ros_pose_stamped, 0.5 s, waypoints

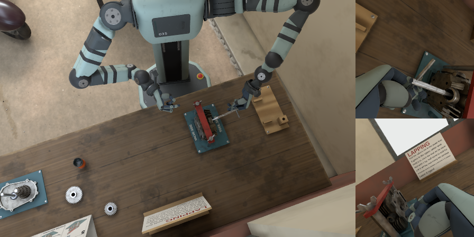R 377 -15 101, 28 95 -17, 96 -29 -1, 0, tips 17 37 67, 15 40 104, 5 37 62, -8 34 55. L 428 199 118, 18 -94 -29, -39 -33 86, 0, tips 12 -52 97, 18 -36 103, 4 -25 95, -9 -37 46. Base. Camera 834 -45 1335, -31 2 -95, 13 99 -2
right_pose: {position: {x: 0.3773, y: -0.0150, z: 0.1005}, orientation: {x: -0.616, y: -0.453, z: -0.514, w: 0.390}}
right_gripper: {position: 0.0000}
right_thumb: {thumb_x: 0.0174, thumb_y: 0.0372, thumb_z: 0.0673}
right_index: {index_x: 0.0147, index_y: 0.0401, index_z: 0.1042}
right_middle: {middle_x: 0.0051, middle_y: 0.0368, middle_z: 0.0621}
right_ring: {ring_x: -0.0081, ring_y: 0.0341, ring_z: 0.0553}
left_pose: {position: {x: 0.4278, y: 0.1994, z: 0.1178}, orientation: {x: 0.794, y: -0.111, z: 0.190, w: 0.566}}
left_gripper: {position: 0.0000}
left_thumb: {thumb_x: 0.0125, thumb_y: -0.0519, thumb_z: 0.0968}
left_index: {index_x: 0.0184, index_y: -0.0357, index_z: 0.1027}
left_middle: {middle_x: 0.0036, middle_y: -0.0246, middle_z: 0.0948}
left_ring: {ring_x: -0.0086, ring_y: -0.0368, ring_z: 0.0465}
base: {forward: 0.0000, left: 0.0000, turn_left: 0.000}

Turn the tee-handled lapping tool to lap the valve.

right_pose: {position: {x: 0.3777, y: -0.0137, z: 0.1007}, orientation: {x: -0.616, y: -0.453, z: -0.514, w: 0.389}}
right_thumb: {thumb_x: 0.0178, thumb_y: 0.0370, thumb_z: 0.0675}
right_index: {index_x: 0.0149, index_y: 0.0395, index_z: 0.1040}
right_middle: {middle_x: 0.0052, middle_y: 0.0368, middle_z: 0.0620}
right_ring: {ring_x: -0.0081, ring_y: 0.0341, ring_z: 0.0552}
left_pose: {position: {x: 0.4441, y: 0.2134, z: 0.1051}, orientation: {x: 0.639, y: -0.488, z: 0.451, w: 0.387}}
left_thumb: {thumb_x: 0.0194, thumb_y: -0.0729, thumb_z: 0.0801}
left_index: {index_x: 0.0141, index_y: -0.0212, index_z: 0.0940}
left_middle: {middle_x: 0.0033, middle_y: -0.0234, middle_z: 0.0938}
left_ring: {ring_x: -0.0085, ring_y: -0.0363, ring_z: 0.0467}
